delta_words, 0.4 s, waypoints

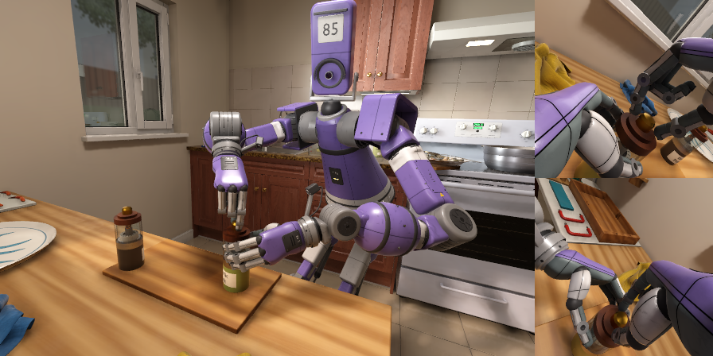R -59 205 512, 1 100 -2, 21 -2 -98, 13, tips 12 27 124, 18 66 125, 7 44 70, -10 42 62. L -56 254 509, -84 34 42, 44 0 90, 51, tips 15 -12 124, 21 -77 125, 4 -79 125, -13 -77 121. Base. Camera 368, 1 21 98, 100 -3 0

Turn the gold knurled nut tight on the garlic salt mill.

R right 0 tipleft 1 close 13t495517499i506485498m500500500r500500500 L right 0 tipaway 0 close 14t502456487i499524494m500513497r500507499 B500500500
